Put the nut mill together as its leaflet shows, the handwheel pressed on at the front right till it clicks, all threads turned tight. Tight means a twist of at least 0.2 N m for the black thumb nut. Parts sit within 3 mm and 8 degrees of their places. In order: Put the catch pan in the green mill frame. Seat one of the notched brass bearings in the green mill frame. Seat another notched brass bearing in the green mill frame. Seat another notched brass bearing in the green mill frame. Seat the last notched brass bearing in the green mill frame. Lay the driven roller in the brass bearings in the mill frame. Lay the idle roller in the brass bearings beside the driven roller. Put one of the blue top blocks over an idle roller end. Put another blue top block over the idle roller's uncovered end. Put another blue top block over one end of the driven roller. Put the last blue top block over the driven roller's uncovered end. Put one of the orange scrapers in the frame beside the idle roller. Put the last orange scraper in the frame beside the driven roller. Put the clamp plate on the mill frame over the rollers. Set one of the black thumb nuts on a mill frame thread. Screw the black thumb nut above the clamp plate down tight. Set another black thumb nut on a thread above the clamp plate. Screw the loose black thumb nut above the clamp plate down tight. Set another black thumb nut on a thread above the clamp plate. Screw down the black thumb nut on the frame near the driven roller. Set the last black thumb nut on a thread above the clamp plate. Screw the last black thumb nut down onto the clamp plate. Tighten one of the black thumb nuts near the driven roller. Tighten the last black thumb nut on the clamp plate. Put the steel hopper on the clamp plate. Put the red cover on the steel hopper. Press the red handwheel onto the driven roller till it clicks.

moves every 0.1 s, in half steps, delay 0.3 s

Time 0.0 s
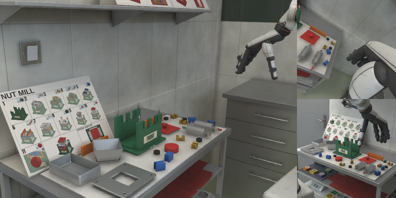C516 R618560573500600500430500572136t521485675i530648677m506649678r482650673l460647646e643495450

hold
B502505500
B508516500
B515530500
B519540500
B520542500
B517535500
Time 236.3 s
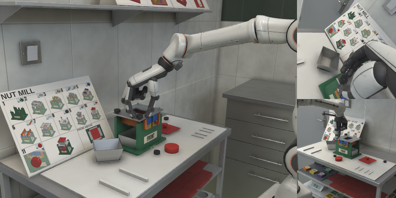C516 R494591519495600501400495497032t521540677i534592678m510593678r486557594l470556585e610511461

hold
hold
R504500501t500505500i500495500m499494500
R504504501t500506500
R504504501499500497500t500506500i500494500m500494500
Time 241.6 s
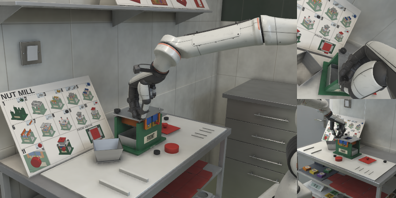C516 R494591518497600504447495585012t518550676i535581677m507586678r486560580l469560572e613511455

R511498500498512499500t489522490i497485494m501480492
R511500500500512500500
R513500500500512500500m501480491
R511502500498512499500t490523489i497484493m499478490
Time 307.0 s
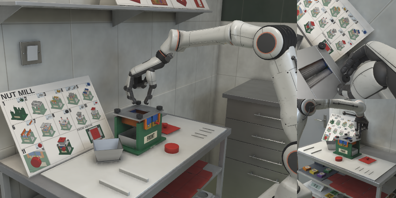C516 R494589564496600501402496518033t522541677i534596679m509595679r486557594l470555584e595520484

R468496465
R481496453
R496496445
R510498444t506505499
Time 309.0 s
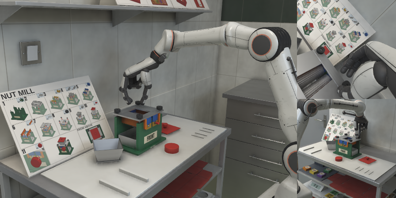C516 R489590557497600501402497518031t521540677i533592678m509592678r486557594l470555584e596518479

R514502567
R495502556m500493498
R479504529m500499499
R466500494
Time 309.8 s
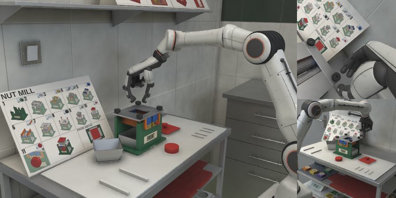C516 R489590568497600500402497518030t521540676i533592678m509592677r486557594l470555584e591523487

Rt503502500
R498498487
R494498464t504503500
R498498446t505504500
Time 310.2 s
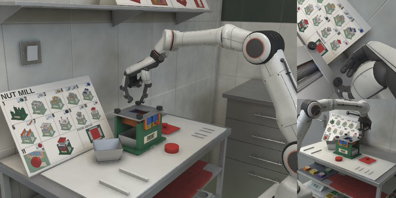C516 R488590567497600501402497518033t519538677i533592678m509592678r486557594l470555584e591523487

R510500444t508507499
R525500466t506508499
R537498497t500501500
R537498528t498499500
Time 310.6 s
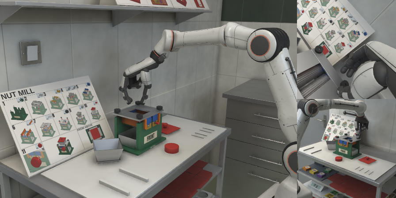C516 R488590558497600501402497518031t523540677i533592678m509592678r486557594l470555584e594519481

R527498554t497498500
R512502566
R493502555t499499500m499494498
R478504530m500499500
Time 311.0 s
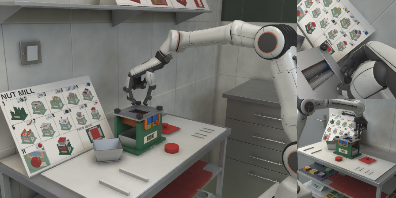C516 R494589562497600501402496518033t522541677i534593678m509598679r486557594l470555584e596519482

R469500493
R468496465
R480496450
R496498445
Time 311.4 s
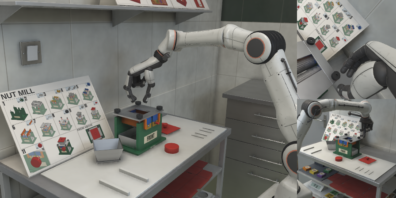C516 R490590569497600500402497518031t521540677i533592678m509592678r486557594l470555584e591523488

R511498447t506506500
R523498466t505507499
R537498497t501502500
R537500528
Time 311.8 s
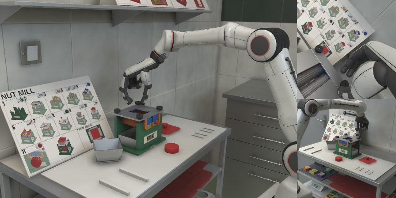C516 R488590558497600501402497518032t521539677i533592678m509593678r486557594l470555584e594519481

R527500554t499499500
R512502566t499499500
R495502556m499493498
R480504531m500498500
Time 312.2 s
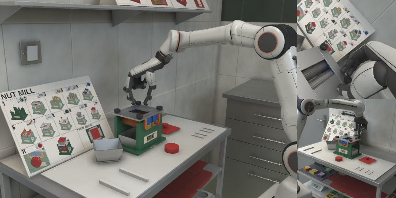C516 R494590562497600501402496518033t522541677i534593678m510598679r486557594l470555584e596519481

R466500494m499500500
R468496465m500501500
R480496450
R496496445
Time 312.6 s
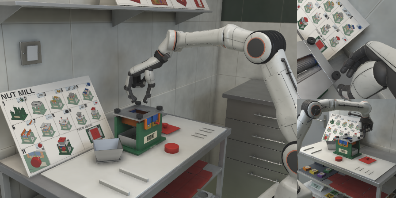C516 R490590569497600500402497518030t521540677i533592678m509592678r486557594l470555584e591523488

R510498444t507505500
R523500466t506506499
R537498498t501502500
R536498530t499500500
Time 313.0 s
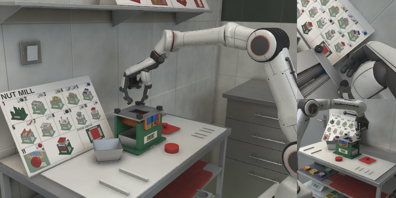C516 R488590558497600501402497518032t521539677i533592678m509592678r486557594l470555584e594519481

R527498554
R514502567m499495499
R495504556m499494499
R478504530i499496499m500498500
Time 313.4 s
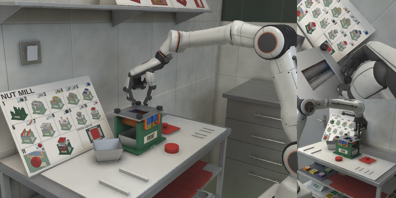C516 R494590562497600502402496518033t522541677i534593678m509597679r486557594l470555584e596519482

R466500494m501500500
R468496465m500501500
R480496450m500501500
R494498445
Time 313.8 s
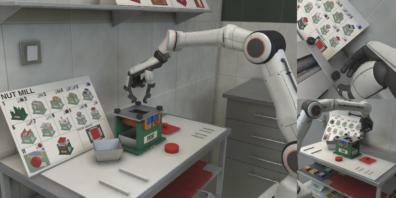C516 R490590569497600500402497518030t521541677i534592678m509592678r486557594l470555584e591523488

R509498446t507506499
R524498464t506507499
R537498497t501502500
R538498531t499500500
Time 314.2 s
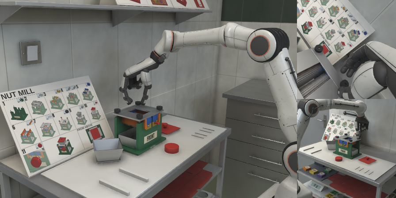C516 R488590559497600501402497518032t521539677i534592678m509593678r486557594l470555584e594520481

R527498554t499499500
R514500560
R499502538m499493498
R492504510m500498499
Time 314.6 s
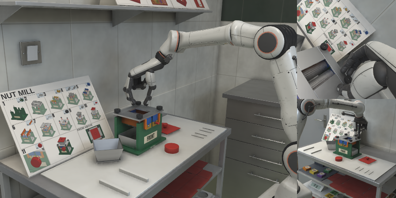C516 R494590562497600501402496518033t522541677i534593678m510598679r486557594l470555584e596519482

R488500481i499495499
R489498473i499496499m500501500
R495498483
Ri500501500
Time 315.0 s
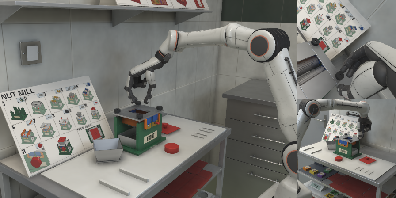C516 R492590565497600501402497518031t522541676i534593678m509592677r486557594l470555584e594521484

hold
hold
R502500501499494502500t500504500i500496500m500496500
R502502501501488504500
R502502501t500504500i500496500m500496500
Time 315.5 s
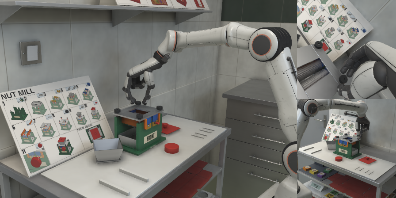C516 R491590563497600501402497518031t522541676i533592678m509593677r486557594l470555584e594520483

R503504499t499504500i500496500m500496500
R501504498500514500500t499504500i500496500m500496500
R501506498500528500500t499505500i500496500m500496500
R501506498499534502500t500505500i500501500m500496500
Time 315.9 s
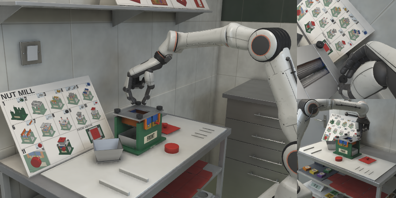C516 R491590564495600501401495513023t522544677i533588678m509588677r486557594l470555584e594521484

R501506496500536500500t502507498i499497499m500497499
R501506496500538500500t505521493i498490497m499491496r500500497l500501497
R499506496500536500500t506534487i497482494m499484492r500500496l501500496
R499504496502536501500t508537484i497481493m499483491r500500496l501501496
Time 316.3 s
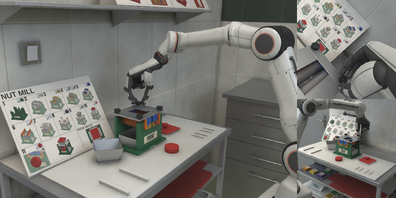C516 R491590564496600501406496533019t519546677i534587678m509585678r486557594l470555584e596518479

R499504497502536501500t509537485i497480493m499483492r500500496l501501496
R499504497502536501500r500500496
R499504497502536501500t511536485r500501496l500501497
R499504497502536501500t513536485r500501496l500501497
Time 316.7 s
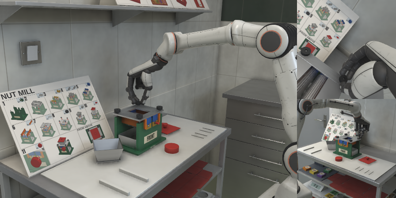C516 R491591563496600502418496557013t517550675i534584678m508583677r486557590l470556580e597516475

R498502499501538498500
R500502500501538498500t515536485r500501496l500501497
R500502500501536498500
R500502500500536500500t516536485i495483493r499501497l500501497
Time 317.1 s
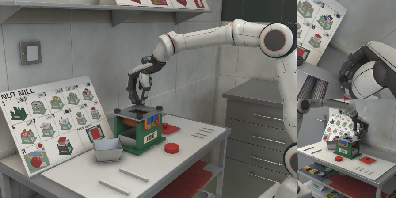C516 R491591563496600503436495576011t514551675i535582677m507583677r486558585l470558576e597516472

R500502500500536500500
R500502500503536499500t517536485r499502498l500501499
R500502500503538499500
R500502500501538498500t518537485r500502499
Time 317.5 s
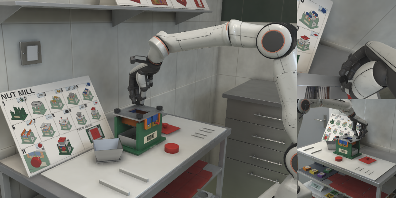C516 R491591563497600503458496591011t514550675i535582677m507583677r486559581l469559573e594517472

R500502500499538497500
R500502500500538500500
R502502501500538500500t518537485i495482493
R500502500501538498500
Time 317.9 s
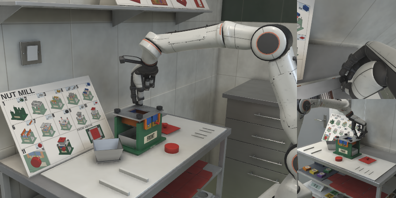C516 R491591563499600505483495599011t515550675i535582677m507583677r486560580l469560572e588519473

R500502500499538497500
R502502501498538499500
R502502501500534500500t518537485i496481492
R502504501501522498500
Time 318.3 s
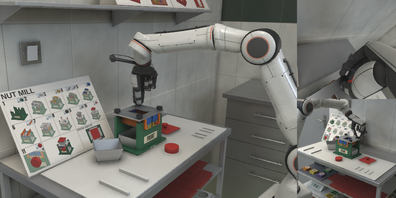C516 R490591563500600505510495599012t517550675i534583678m507583677r486561580l469560572e581523475

hold
hold
Rt514528489i497485494m500487494
R502502501t504510497i499495498m500495498
